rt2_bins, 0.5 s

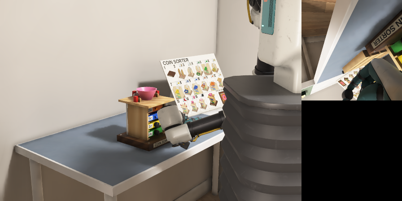R 153 -505 89, -81 -59 2, 45 -64 -62, 8, tips 15 30 125, 15 61 126, 7 44 66, -10 41 59, -22 41 54. Base. Camera 349 850 516, -1 -97 -24, -100 2 -1

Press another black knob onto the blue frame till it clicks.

0 135 133 138 139 197 153 255 128 128 128 128 128 128 128 128 128 128 128 128 128 128 128 128 128 128
